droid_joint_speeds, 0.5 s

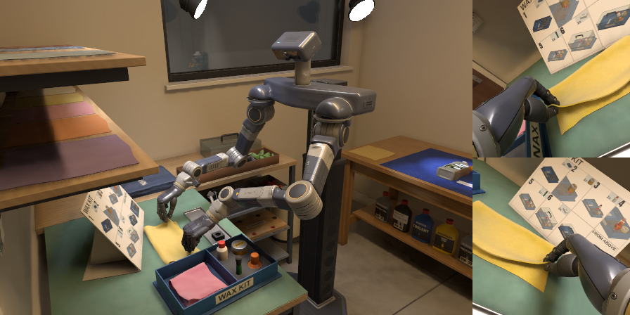R joints 66 32 -81 88 23 -43 21, 568 -227 840, 22 13 -97, 97 1 23, 0, tips 16 39 126, 24 50 126, 9 52 128, -10 43 56, -22 42 51. L joints 24 61 -106 82 9 -55 90, 571 20 842, 22 -9 -97, -97 6 -23, 0, tips 14 -37 125, 25 -48 125, 8 -49 126, -10 -43 56, -22 -42 51. Torso joints 616. Base. Camera 955 988 1576, -49 -80 -35, -85 53 -3

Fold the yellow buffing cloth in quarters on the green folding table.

[0.20, -0.10, -0.16, 0.04, -0.06, 0.09, -0.06, 1.00, 0.000, 0.000, 0.000, 0.000, 0.000, 0.000, 0.000, 0.000, 0.000, 0.000, 0.000, 0.000, 0.000, 0.000, 0.000, 0.03, -0.08, -0.09, 0.04, -0.18, -0.03, 0.13, 1.00, 0.000, 0.000, 0.000, 0.000, 0.000, 0.000, 0.000, 0.000, 0.000, 0.000, 0.000, 0.000, 0.000, 0.000, 0.000, 0.000, 0.000, 0.000, 0.000]
